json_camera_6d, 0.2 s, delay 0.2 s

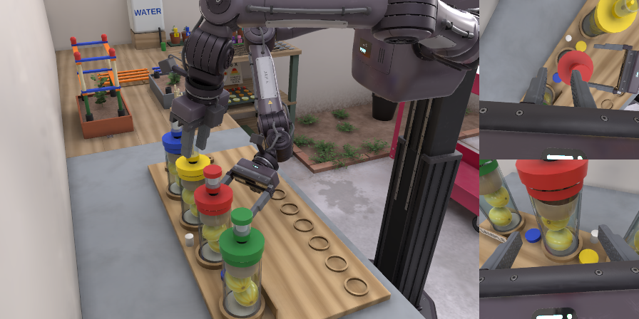R -16 107 1014, -58 68 -45, -78 -31 54, 104. L -91 -25 842, -20 76 62, 61 -40 68, 32. Base. Camera 727, -1 -87 -49
{"right": {"position": [-0.016, 0.107, 1.014], "rotation": [-0.231, -0.662, -0.713, -0.784, -0.307, 0.539], "gripper": 0.104}, "left": {"position": [-0.091, -0.025, 0.842], "rotation": [-0.764, -0.514, 0.389, 0.614, -0.398, 0.681], "gripper": 0.032}, "base": [0.000, 0.000, 0.000]}

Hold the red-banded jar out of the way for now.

{"right": {"position": [-0.041, 0.137, 0.997], "rotation": [-0.231, -0.662, -0.713, -0.784, -0.308, 0.539], "gripper": 0.104}, "left": {"position": [-0.091, -0.025, 0.842], "rotation": [-0.765, -0.513, 0.390, 0.614, -0.397, 0.682], "gripper": 0.032}, "base": [0.000, 0.000, 0.000]}
